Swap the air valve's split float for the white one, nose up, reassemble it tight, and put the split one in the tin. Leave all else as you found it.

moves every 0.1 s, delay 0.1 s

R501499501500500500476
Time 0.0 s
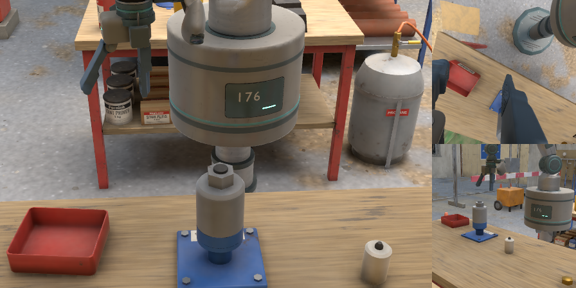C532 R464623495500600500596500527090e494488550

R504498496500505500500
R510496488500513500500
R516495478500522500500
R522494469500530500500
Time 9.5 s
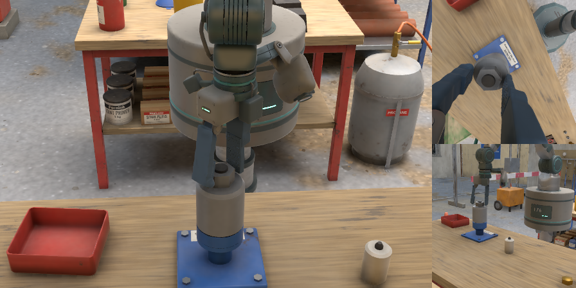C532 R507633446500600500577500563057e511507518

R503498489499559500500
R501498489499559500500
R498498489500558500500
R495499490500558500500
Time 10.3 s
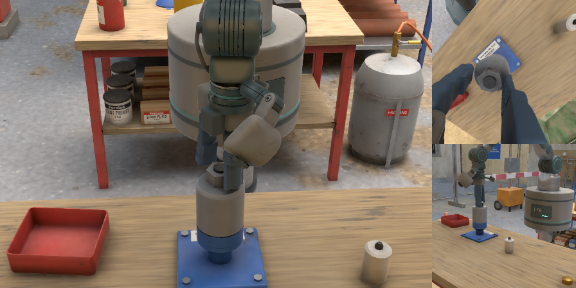C532 R505633436501600501549500413057e509512512

R488499501500558501500
R488498504500559501500
R489498507500559501500
R491498508500554501497
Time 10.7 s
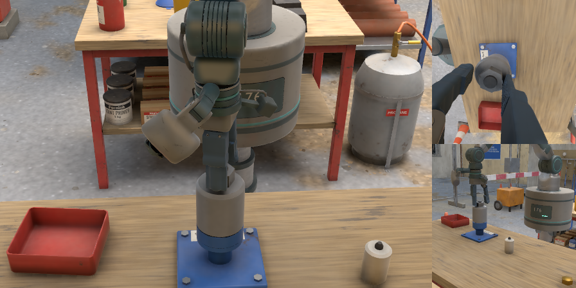C532 R500633436500600500465500406057e507513512

R497499508500534500500
R503499506500513500460
R504499504500502500460
R503499503500499500460
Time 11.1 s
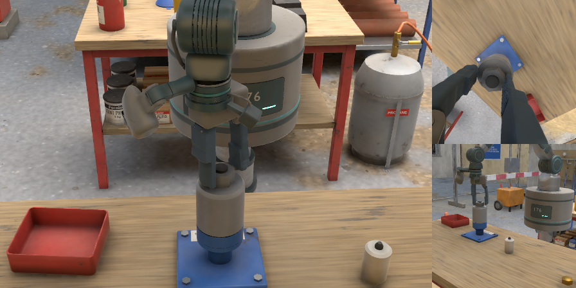C532 R497633438500600500422500437041e506511514

hold
hold
hold
R505499500500475500500
R509499497500451500500
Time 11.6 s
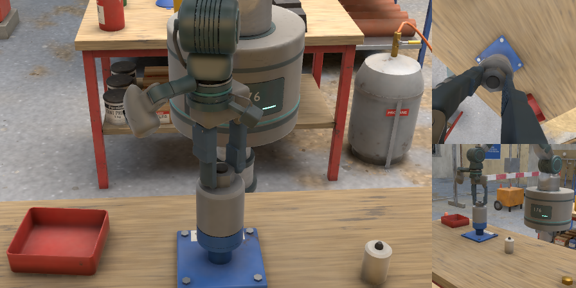C532 R498633438500600499424500434039e506511514

R511499498500441500500
R512499500500441500500
R512499502500440500500
R512499504500440500500
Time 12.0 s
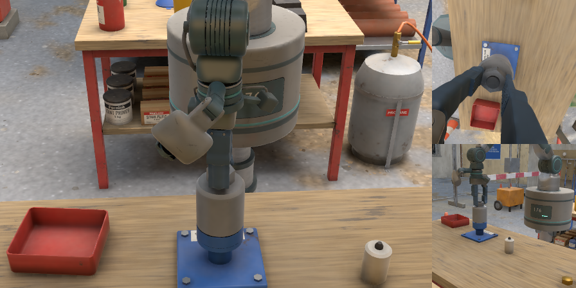C532 R501633436500600500500500400039e508512513

R511499506500441500500
R510499508500441500500
R509499510500441500500
R507499511500441500500
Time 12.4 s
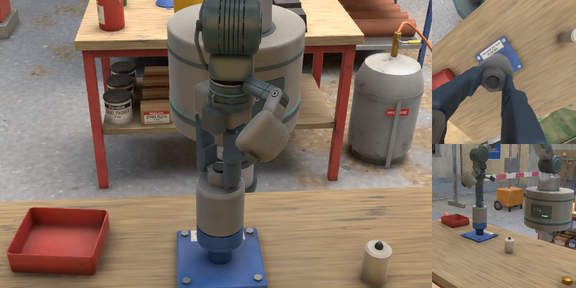C532 R505633438500600500577500436039e510511513

R505499512500441500500
R503499512500440500500
R501499512500440500500
R499499512500441500500
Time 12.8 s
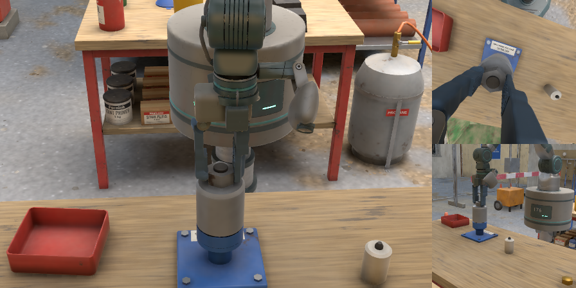C532 R506633442500600499598500518039e511509516

R497499511500441500500
R495499510500441500500
R494498508500441500500
R493498506500440500500
